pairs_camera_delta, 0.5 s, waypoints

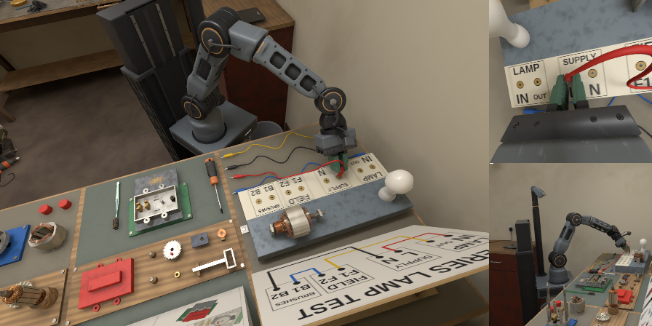R 272 9 652, 25 92 29, -96 28 -7, 11. Base. Camera 643, -8 -57 -82

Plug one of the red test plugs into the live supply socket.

position x=+1 y=+8 z=+11 rotation rx=+0.2 ry=-0.1 rz=+0.1 grip=-11 | base forward=+0 left=+0 turn_left=+0.0
